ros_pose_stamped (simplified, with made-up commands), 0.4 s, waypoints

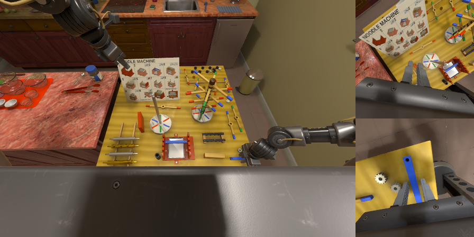R 265 -387 14, 0 0 -100, -100 -1 0, 32. L 568 224 428, 35 -17 -92, -70 -70 -13, 12. Base. Head 0 60. Camera 117 0 751, 50 0 -87, 0 -100 0
right_pose: {position: {x: 0.2648, y: -0.3873, z: 0.0143}, orientation: {x: 0.709, y: -0.705, z: -0.001, w: 0.000}}
right_gripper: {position: 0.0318}
left_pose: {position: {x: 0.5679, y: 0.2236, z: 0.4284}, orientation: {x: 0.900, y: -0.389, z: 0.198, w: 0.012}}
left_gripper: {position: 0.0121}
base: {forward: 0.0000, left: 0.0000, turn_left: 0.000}
head: {pan: -0.001, tilt: 1.048}

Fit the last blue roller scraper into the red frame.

right_pose: {position: {x: 0.2649, y: -0.3873, z: 0.0146}, orientation: {x: 0.712, y: -0.702, z: 0.000, w: 0.000}}
right_gripper: {position: 0.0027}
left_pose: {position: {x: 0.5676, y: 0.2238, z: 0.4284}, orientation: {x: 0.900, y: -0.389, z: 0.198, w: 0.012}}
base: {forward: -0.0005, left: 0.0000, turn_left: 0.000}
head: {pan: 0.001, tilt: 1.048}
